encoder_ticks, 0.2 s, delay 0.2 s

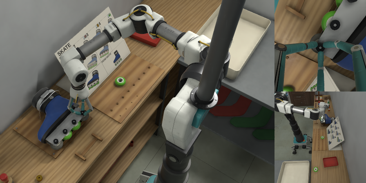R joints 84 20 -102 85 -95 75 -113, 496 27 95, 0 0 -100, 100 0 0, 16, tips 0 -14 199, 11 8 199, -13 9 199. Torso joints 444. Base. Camera -178 689 1487, 30 -52 -80, -84 -55 4
2999,2270,883,3019,962,2899,766,16,0,-14,199,11,8,199,-13,9,199,444,0,0,2048

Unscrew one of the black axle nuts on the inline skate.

3007,2271,873,3023,967,2891,265,17,0,-15,199,12,9,199,-14,9,199,444,0,0,2048
